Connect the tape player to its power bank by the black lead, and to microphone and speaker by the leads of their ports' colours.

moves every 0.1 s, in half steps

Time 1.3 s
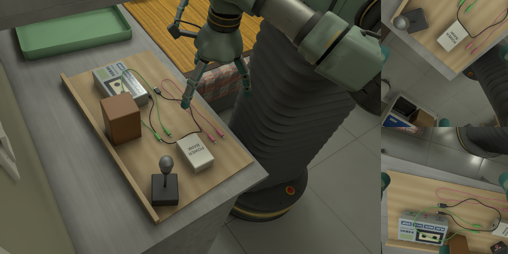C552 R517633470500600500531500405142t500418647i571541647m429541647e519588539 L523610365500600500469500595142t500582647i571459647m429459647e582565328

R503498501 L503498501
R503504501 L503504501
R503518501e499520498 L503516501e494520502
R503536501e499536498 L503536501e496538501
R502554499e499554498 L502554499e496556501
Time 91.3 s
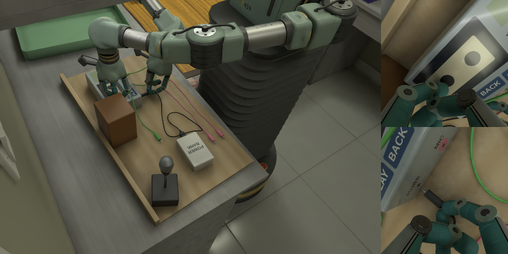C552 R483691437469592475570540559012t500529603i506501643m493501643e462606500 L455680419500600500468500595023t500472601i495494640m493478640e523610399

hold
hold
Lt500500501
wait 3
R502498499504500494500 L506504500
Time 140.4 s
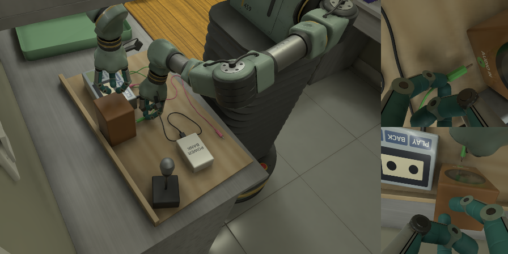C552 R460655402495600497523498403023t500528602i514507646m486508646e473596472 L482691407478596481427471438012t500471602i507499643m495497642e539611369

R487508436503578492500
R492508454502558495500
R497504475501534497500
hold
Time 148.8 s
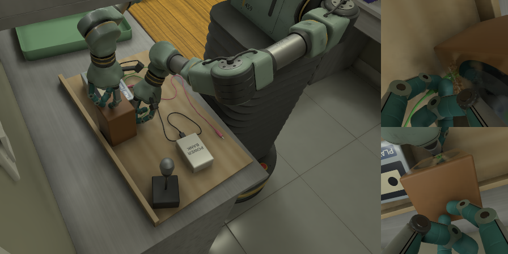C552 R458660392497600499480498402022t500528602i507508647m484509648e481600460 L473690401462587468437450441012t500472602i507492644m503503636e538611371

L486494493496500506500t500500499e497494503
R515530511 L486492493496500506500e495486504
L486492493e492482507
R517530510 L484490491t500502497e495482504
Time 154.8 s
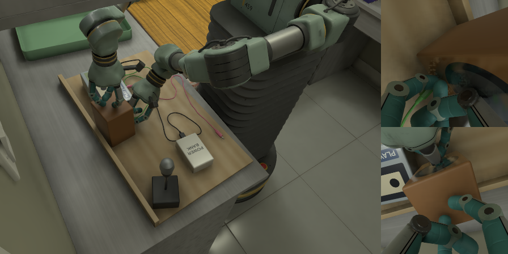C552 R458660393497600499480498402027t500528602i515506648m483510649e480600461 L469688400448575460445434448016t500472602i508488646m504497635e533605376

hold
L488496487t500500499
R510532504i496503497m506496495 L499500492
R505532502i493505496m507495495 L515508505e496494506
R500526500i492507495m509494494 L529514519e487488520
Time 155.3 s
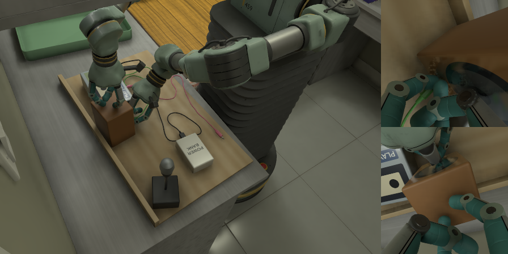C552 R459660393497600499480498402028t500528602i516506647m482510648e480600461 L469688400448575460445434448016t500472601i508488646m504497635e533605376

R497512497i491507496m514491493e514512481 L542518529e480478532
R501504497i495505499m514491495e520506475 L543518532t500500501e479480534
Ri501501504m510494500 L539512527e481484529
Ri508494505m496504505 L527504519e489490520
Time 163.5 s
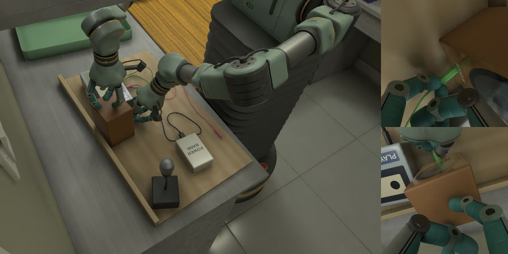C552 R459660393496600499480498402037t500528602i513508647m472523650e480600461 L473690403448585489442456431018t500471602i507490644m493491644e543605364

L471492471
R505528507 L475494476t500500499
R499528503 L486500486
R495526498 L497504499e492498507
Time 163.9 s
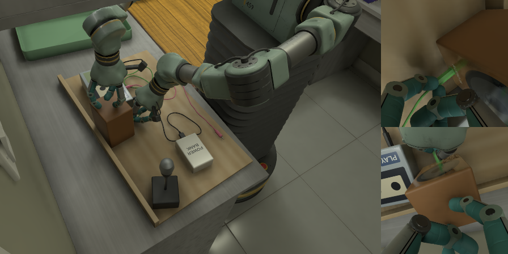C552 R459659393496600498480497402039t500528602i513508647m471525650e480600462 L472690402448585489442456431022t500472602i508487645m494488645e543605364

R491518495 L506508509e494504507
R491510493 L513510516e491508510
L513508516
L512506514
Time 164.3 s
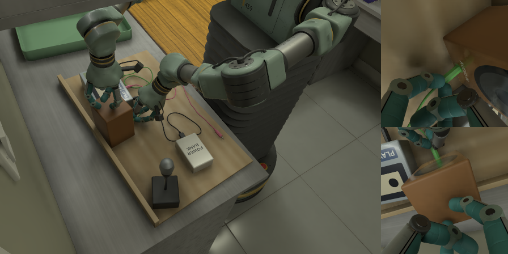C552 R457659392497600499480499402032t500528602i513508647m477518649e482599459 L474691404447584488444455431013t500472601i507497643m493498643e542606364

hold
L507500508498500501500
hold
R504510505
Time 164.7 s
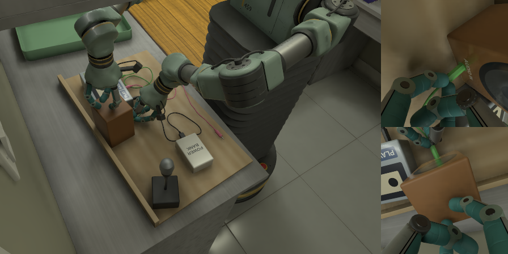C552 R457659392498600500480500402032t500528602i513508647m478517649e482599458 L474692405447584487444454431012t500472602i507501642m493502642e542606365

hold
hold
Li503497501m498497501
Li512493502m488493502
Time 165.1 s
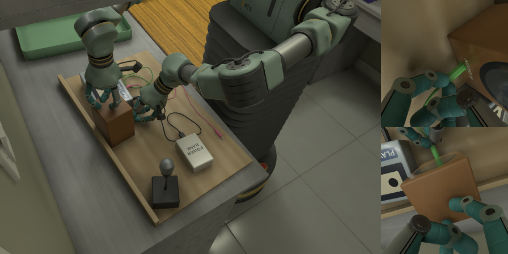C552 R457659392498600500480500402032t500528602i513508647m478517649e482599458 L475692405447583487444454431012t500472601i507502642m493503642e542606365

Lt500500501i511493501m489493501
Li512493502m487493502
Li504495503m496495503
Li499497503m502497503
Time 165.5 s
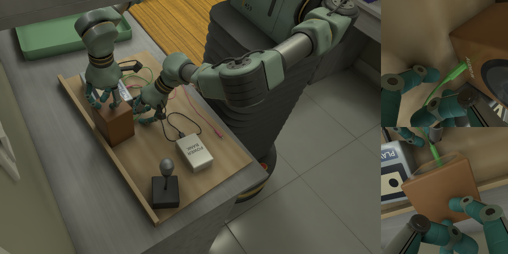C552 R457659392498600500480500402032t500528602i513508647m477518649e483599458 L475692406447584487444454431029t500471602i518494644m481495644e542606365

Li496499502m505498502
Lt500500499i495500501
Lm503500500
hold
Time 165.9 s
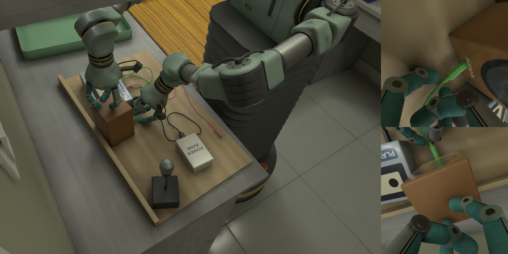C552 R457659392498600500480500402032t500528602i513508647m477518649e483599458 L475692406447584487444454431024t500472602i514492647m486493646e542606365

hold
R510486504500494496500 L500478500
R519464505500486496500 L502458499t500500501
R533454506496464495500m495505502 L509434496504498500500
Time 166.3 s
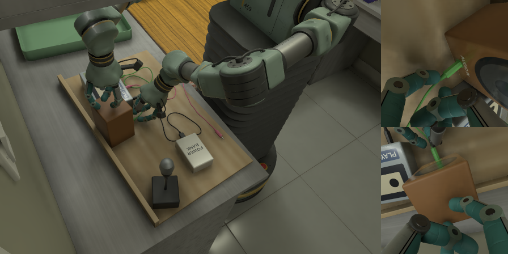C552 R458657392500600500484500401037t500528602i513508647m472522652e482598458 L475689405447584487444454431024t500471602i513492647m486493646e542604365

R546452507494442496500m499500500 L525422492508494499500
R559464513492424497500m501499500 L548426485516488498500e545450456
R566476514490416497500 L568438475522482496500
R572486514490412497500m501499500 L584460466526478496500
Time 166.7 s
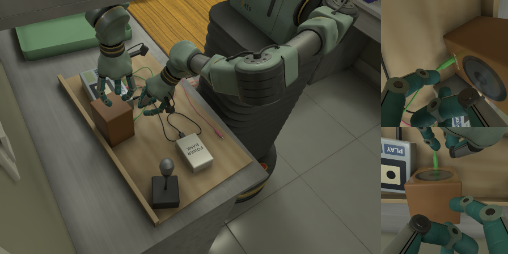C552 R467652393502600496522496403037t500528602i513508647m472522652e478594464 L482678403448585491448461424024t500471602i513492647m486493646e548597359

R574492513488412498500 L591478464527478493500
R578496512488412498500 L596490459526478494500
R578496512487412499500 L598496461526480494500e599512436
R581498513487412501500 L598496461524480495500e602510442
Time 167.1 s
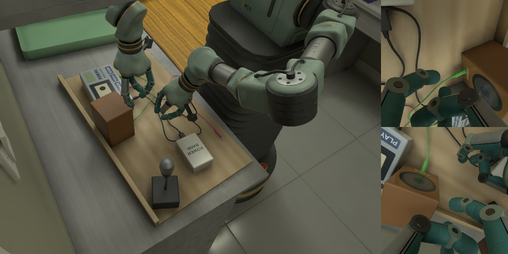C552 R477652394505600492560491421036t500528602i513508647m472521652e475594469 L495676397451587497456472415023t500472603i513492647m486493646e562597348

R581498513486412502500 L599498462523480493500e604510448
R581498515486414503500 L598498461523480493500e610508452
R579498516484414504500 L598498461522478491500
R579498514484414504500 L595498458524478490500
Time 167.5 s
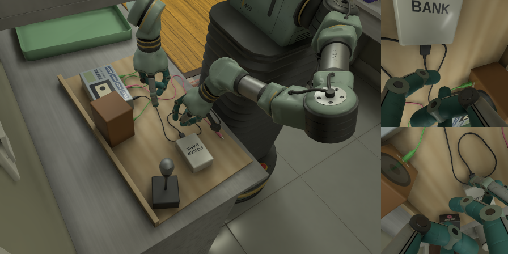C552 R491651396508599487592487463036t500528602i513508647m472521652e473595472 L512676390455589503466486407024t500471602i513492647m486493646e579598340

R581498513483414505500 L591498453524478490500
R581498513483414507500 L579498440524476490500
R579498514481414507500e500500500 L563498427526476490500e616498484
R579498514482414509500e500506500 L539498413525476488500e593494491
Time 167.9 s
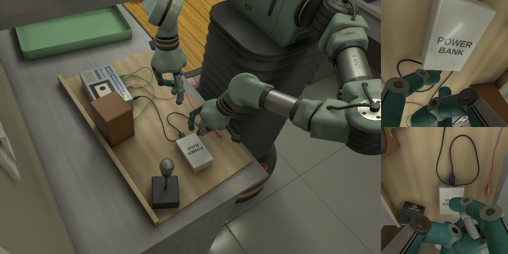C552 R504652397512598483599490510036t500528602i513508647m472521652e472595473 L524677380459591510478501402023t500472603i513492647m486493646e599599335

R577498514480414510500 L518496405525476488500e569490496
R579496514480414510500 L498494399523476488500e540490499
R579498514478414511500 L489496399522478489500e526492500
R579498514479414513500 L484496396519478488500
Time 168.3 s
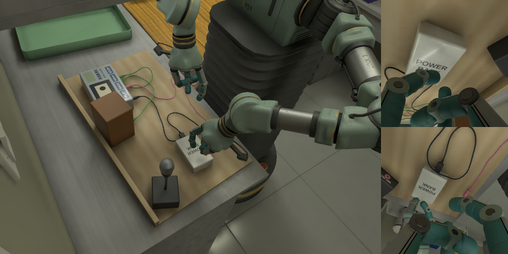C552 R515651398515597479587497549036t500528602i513508647m472521652e473595473 L525676366463591516489513401024t500471602i513492647m486493646e609598334

R579500516477416513500 L484498396519478488500
R579496514476416514500 L482494397519478488500
R579498514476416514500 L483494399519478488500
R574504513476416516500 L483496399521478487500
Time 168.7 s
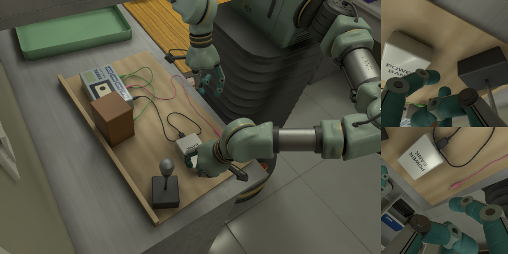C552 R527652400518595474556512582036t500528602i513508647m472521652e474595471 L522677350467592522502524403023t500472603i513492647m486493646e608598335

R567510512474418517500 L483498399520478485500
R558520511475418519500 L482498397518478486500
R548530511473418519500 L481498400517478484500
R536542509473418519500 L481498398517478484500
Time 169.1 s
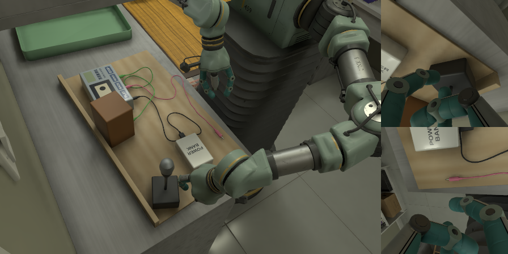C552 R537655401521593470508529595036t500528602i513508647m472521652e475596468 L519677332472592529517534408024t500471602i513492647m486493646e602600335

R525552507471418520500 L478498403519476482500
R516562507472420522500 L467504429522472480500
R509570505472422522500 L457510463523470478500
R506586504475434519500 L452516509520472479500
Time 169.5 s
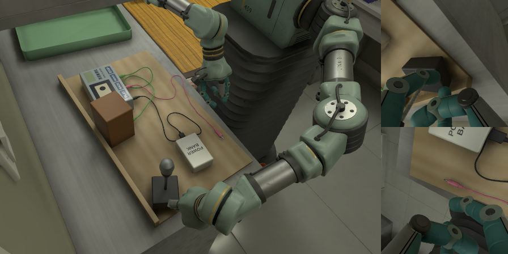C552 R540665401525591466464541584036t500528602i513508647m472521652e475600468 L514678321477590536534542416023t500472603i513492647m486493646e586604338

R503600503480450515500 L452518541513480484500
R501606504487470510500 L459518559
R502600506 L468516560
R502570506497494503500 L481510544
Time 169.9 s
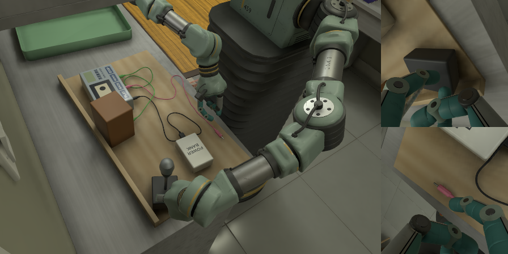C552 R540679401526590464448544573036t500528602i513508647m472521652e475610469 L508681328480590539542544421024t500471602i513492647m486493646e578606340

R501538504 L490504528500498500500
hold
hold
L501496504
R501498504
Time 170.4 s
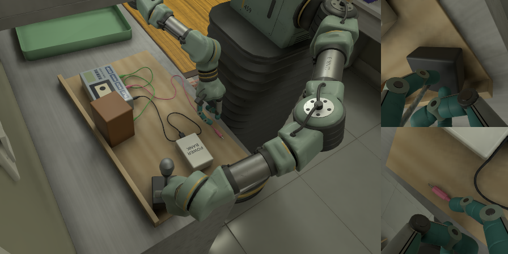C552 R540685401526590464448544573036t500528602i513508647m472521652e476614469 L507682331479590539543544421024t500471602i513492647m486493646e578606340

hold
hold
L504496505
R499498503
hold
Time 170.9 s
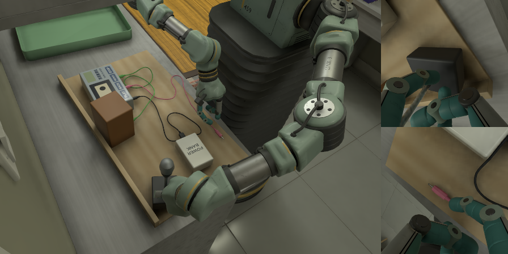C552 R540685401526590464448544573036t500528602i513508647m472521652e476614469 L507682331479590539543544421024t500471602i513492647m486493646e578606340

L502494506
hold
hold
hold
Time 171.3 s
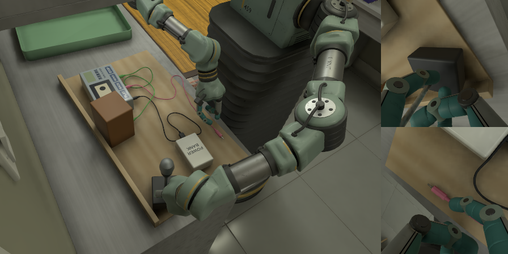C552 R540685401526590464448544573036t500528602i513508647m472521652e475614469 L507682331479590539543544421024t500471602i513492647m486493646e578606340

hold
Rm514486495
hold
hold
hold
